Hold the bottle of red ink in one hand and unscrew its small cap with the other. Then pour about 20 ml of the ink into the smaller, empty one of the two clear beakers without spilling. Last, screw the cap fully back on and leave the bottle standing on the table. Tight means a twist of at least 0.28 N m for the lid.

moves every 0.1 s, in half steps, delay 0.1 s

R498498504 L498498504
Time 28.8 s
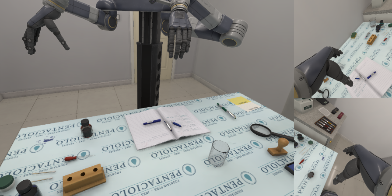C529 R414533393510599495404508472096t515488623i521606624m504606625r487607622l472604602e391491468 L523533396494600494502506600096t515512623i521394624m504394625r487393622l472396602e596521436

hold
Li501500500r500511501l500502501
Li502500500m501500500r500542494l502524507
Lm502500500r502564467l506554496
R501500503 Li502500500r503552448l507562468
Lr502525456l504538454
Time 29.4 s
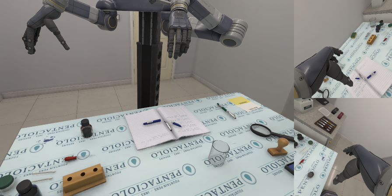C529 R414533393510599495404508472096t515488623i521606624m504606625r487607622l472604602e391490468 L523533396494600494502506600096t515512623i523395624m505394625r488436614l474422609e596521436

Ll502512462
Lr500500495l500500484
Lr500499495l501500495
hold
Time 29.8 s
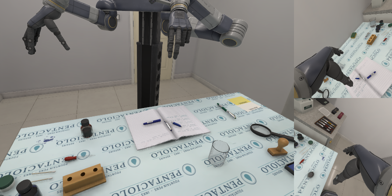C529 R414533393510599495404508472096t515488623i521606624m504606625r487607622l472604602e391491468 L523533396494600494502506600096t515512623i524395624m506394625r490461571l479461562e596521436

Ri501500500r500489501l500498501
R498498504i502500500m501500500r500458494l502476507 Ll500500499
Rm502500500r502436467l506446496
Rm502500500r503448447l507438468
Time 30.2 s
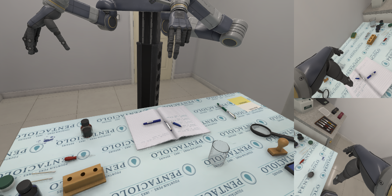C529 R414533393510599495404508472096t515488623i522605624m504606625r487591622l472598605e391491468 L523533396494600494502506600096t515512623i524395624m506394625r490460567l479461560e596521436

Ri501500500r502475456l504462454
Rl502488462
Rl500500484
Rt500501500i500499500m500499500r500501495l501500494 Lt500499500i500501500m500501500
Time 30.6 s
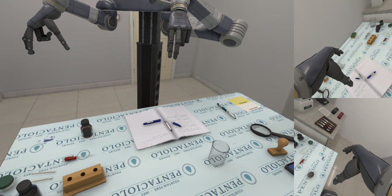C529 R414533393510599495404508472096t515488623i523605624m506606625r490539572l478538570e391491468 L523533396494600494502506600096t515512623i524395624m506394625r490460566l479461560e596521436

R505502502498500499500t500509501i500488501m500491500 L492506499501502503500t500491501i500512501m500509500e502502501
R514508504496498498500t500511501i500485501m500488500 L481520494502504510500t500489501i500515501m500512500e503504508
R526514505496496500500t500515501i500487500m500488500 L464536486505508518500t500485501i500513500m500512500e505520509
R534518506494498499500t500512500i500489500m500488500 L449550482507512525500t500488500i500504500m500512500
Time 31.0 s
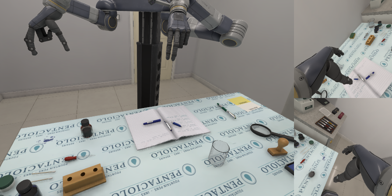C529 R416534393510599494405508471086t515495624i524595626m506599625r490540567l479539559e391491468 L521536395490599496503505600086t515505624i524405626m506401625r490460566l479461560e596521437

R545524507492496499500t500513500i500488500m500488500 L442560477509512528500t500494500i500505500m500505500
R552528506489494500500t500513500i500487500m500488500 L437564474510512531500t500495500i500504500m500505500e470600493
R556530507489494500500t500513500i500489500m500488500 L435566474508514532500t500495500i500502500m500501500
R558528508490494498500i500495500m500490500 L436566476509514530500t501484499i499505500m500507499r500500498l500499498
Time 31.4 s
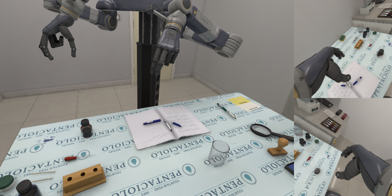C529 R425539394510599488406506468056t515511624i524580625m506584625r490540567l479539559e392494466 L508548390470595505512499599067t515494624i524413625m506411625r490460566l479461560e593537436

R557528510490496498500t500502500i500497500m500495500e516510483 L436564476509512530500t500495500i500503500m500503500r500500499l501500500
R557530510489494500500t500502500m500497500e519510482 L434566475508514532500t500503500i500501500
R558532508489494500500t500503499i500497499m500498499r500500499e520516480 L435568474508514532500r500500501l500500501
R558530506490494498500t501513498i499492499m500493498r500500497l500501498e522516479 L435568474510512531500
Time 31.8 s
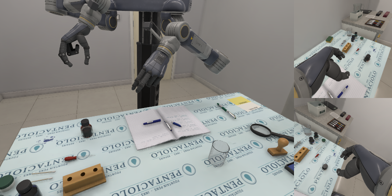C529 R438546395512597481407504463041t515518624i524574625m506575625r490540567l479539559e395496462 L493563385450585516524496597055t515486624i524416625m506415625r490460565l479461559e585555439

R556530507490494498500t500503500i500498500m500498500r500500499l500501500 L435566474510512531500
R555530509487496499500t500498501i500502501m500501501l500500501 L435566474509514530500
R557530510487494499500i501505501r500500501 L435568474508514532500
R558530508490494498500 L435568474510512533500
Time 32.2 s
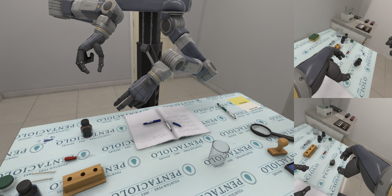C529 R452553396513595473409501459032t515524624i523570625m506572625r490540565l479540559e401500457 L478578379434569529536495593061t515491624i524415625m506415625r490460566l478461560e574568441

R557530505490494498500t500498500e536516479 L435570474510512531500
R552532506489494500500e539512480 L433570473509512530500
R546530505492496499500 L436570481506510527500
R539528502494496499500 L441572489506508520500
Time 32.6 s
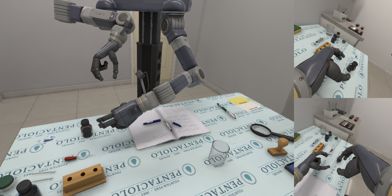C529 R463559396516593467410499455038t515521625i524573626m506573625r490540566l479539560e409504453 L465591374424552540545497589061t515491624i524415625m506415625r490460566l478461560e560575438

R526524501496498500500 L455560498504504515500
R515518500 L469544506
R506512501498500499500 L483524508499500502500
hold
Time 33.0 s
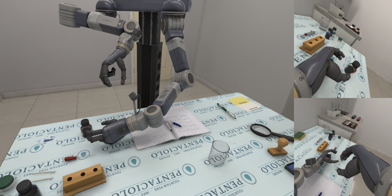C529 R471566396516592463411497454038t515520624i524573626m506573625r490540566l479539560e414508450 L452606372420539546550500587061t515491624i524415625m506415625r490460566l478461560e548578436

L499500502
hold
hold
hold
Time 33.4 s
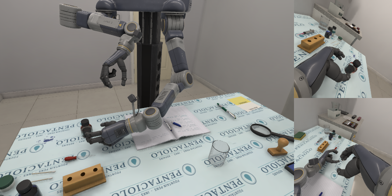C529 R471566396516591463411497454038t515520624i524573626m506573625r490540566l479539560e414509450 L452608372420539546550500587061t515491624i524415625m506415625r490460566l478461560e547578436

hold
R498496504 L500494504
hold
R498498504
hold
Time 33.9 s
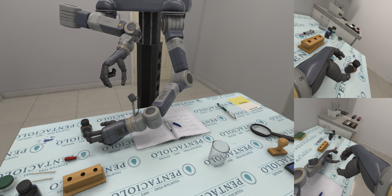C529 R471566396516591463411497454038t515520624i524573626m506573625r490540566l479539560e414508450 L452607373420539546550500587061t515491624i524415625m506415625r490460566l478461560e547578437

hold
L487504510e497496497
L473510517
L464514521
L461516524
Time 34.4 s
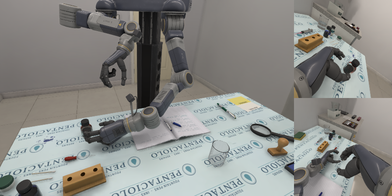C529 R471566396516591463411497454038t515520624i524573626m506573625r490540566l479539560e414508450 L449609374420539546550500587061t515491624i524415625m506415625r490460566l478461560e546578436

L464516521
L470514519
L476510515
L484506512
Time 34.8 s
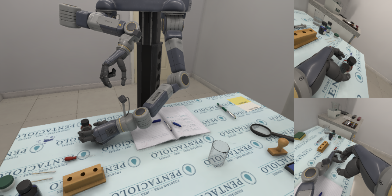C529 R471566396516591463411497454038t515520624i524573626m506573625r490540566l479539560e414508450 L441612378420539546550500587061t515491624i524415625m506415625r490460566l478461560e542579437

L492502508
hold
hold
Lt500495500i500504500m500504500
Lt500487500i500512500m500512500
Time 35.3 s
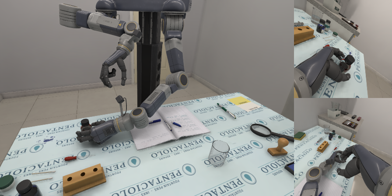C529 R471566396516591463411497454038t515520624i524573626m506573625r490540566l479539560e414508450 L439613380420539546550500587061t515491624i524415625m506415625r490460566l478461560e541580438

Li500512500
Lt500489500i500511500m501511500
Lt501491498i500503499m500504498r500500499l501500499
Lt502474493i499510498m500510496r500500497l501500497
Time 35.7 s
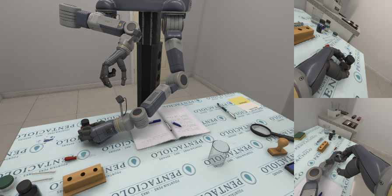C529 R471566396516591463411497454038t515520624i524573626m506573625r490540566l479539560e414508450 L439613380420539546550500587042t515482625i524426626m506426626r490460566l478461560e541580438

Lt504459485i498517495m499517493
Lt504460485i498519495m499519493r500500497
Lt504459484i498523494m499523492r500500497l501500498
Ll501499498
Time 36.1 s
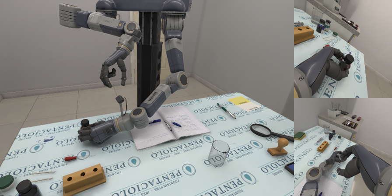C529 R471566396516591463411497454038t515520624i524573626m506573625r490540566l479539560e414508450 L439613380420539546550500587039t515479624i524426625m506425625r490460563l479461557e541580438

L499498502r500500497l500500498
Lt504460485i497520495m500521493r500500497l500500498
Lt503463487i497518496m500519494l500500498
Lt503466489i498516496m500517495r500499497l500499498
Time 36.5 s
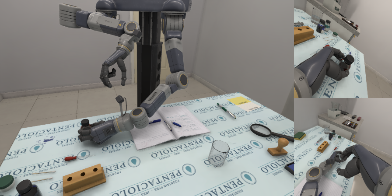C529 R471566396516591463411497454038t515520624i524573626m506573625r490540566l479539560e414508450 L439613380420539546550500587038t515480624i524427625m506426625r490460560l479460554e541580438

Lt502469490i499515496m500516495l500499498
Lt502471492i499514497m500515496
Lt502472492m500514496r500499499l500499499
L501494503t502473492i498513497l500499499
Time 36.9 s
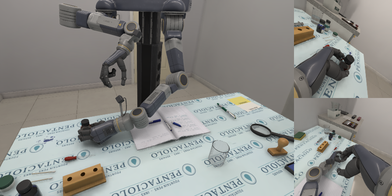C529 R471566396516591463411497454038t515520624i524573626m506573625r490540566l479539560e414508450 L439613380420539546550500587039t515480624i524427625m506426625r490459557l478459552e541580438

L501478503r500499499
L503456503498500499500t502471492i498514497m500515496r499499499e521492492
L520434504493504495500t503468490i498516496m499517495r499498499e540486489
L540422509488506493500t503466489m499518494e552484492
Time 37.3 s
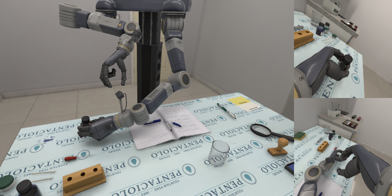C529 R471566396516591463411497454038t515520624i524573626m506573625r490540566l479539560e414508450 L440607380421540546550501586039t515480624i524427625m506425625r490458556l478458551e544579437

L562432512481510487500
L579450515474514484500t503467489
L585464516472516483500
L586472518473516482500
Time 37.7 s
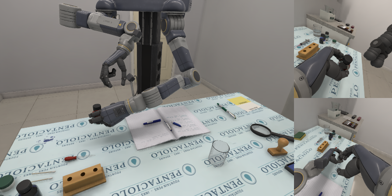C529 R471566396516591463411497454038t515520624i524573626m506573625r490540566l479539560e414508450 L455594382429555544557509581038t515480624i523427625m506426625r490457556l478458551e556576438

L584474518473516482500e552484516
L575472518476514485500e547482512
L554472517483510488500
L528474515490508493500
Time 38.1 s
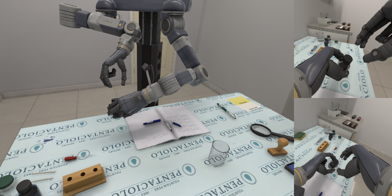C529 R471566396516591463411497454038t515520624i524573626m506573625r490540566l479539560e414508450 L473589385441571538566515573038t515479624i523427625m506426625r490457556l478458551e568574443

L511482509495504498500
hold
hold
hold
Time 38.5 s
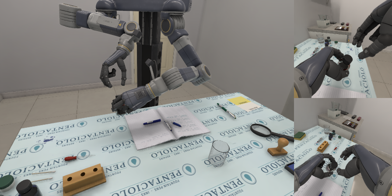C529 R471566396516591463411497454038t515520624i524573626m506573625r490540566l479539560e414508450 L476587387444574537568516571038t515479624i523427625m506426625r490457556l478458551e571572444

R503516497 L498498504495500496500
R507534490 L496498505490500493500
R508542486e511522494 L496496505490500493500
R508540486e513518495 L498498505492500494500
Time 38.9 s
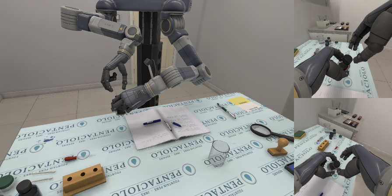C529 R472571394516591463411497454038t515520624i524573626m506573625r490540566l479539560e415511449 L475587387446577534569518570038t515479624i523427625m506426625r490457556l478458551e571572444

R507534490
R503524493 L498498504498500499500
R501510498 L499496502498500499500
hold
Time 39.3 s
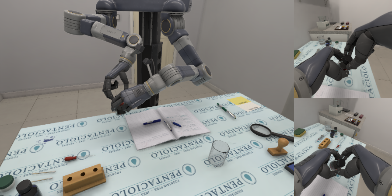C529 R473578391516591463411497454038t515520624i524573626m506573625r490540566l479539560e418515448 L475587387448579532569518570038t515479624i523427625m506426625r490457556l478458551e571572444

hold
R499498502t500505500i500495500m500496500
Rt500512500i500488500m500488500
Rt501511498i499494499m500495499r500501499l500500499
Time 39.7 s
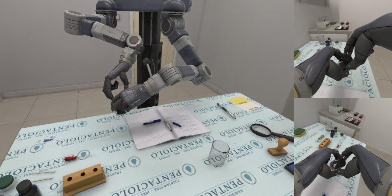C529 R474578391516591463411497454034t515522624i524571626m506571625r490540566l479539560e418515448 L475587387448579531569518570038t515479624i523427625m506426625r490457556l478458551e571572443

Rt500502500i500497500m500498500r500501500l501500500
Rt500508498i499493498m500496498 Lt503468490
Rt502524493i498484496m500486496r500500498l500500498
Rt504537484i497478492m499481492r500500497l500500497
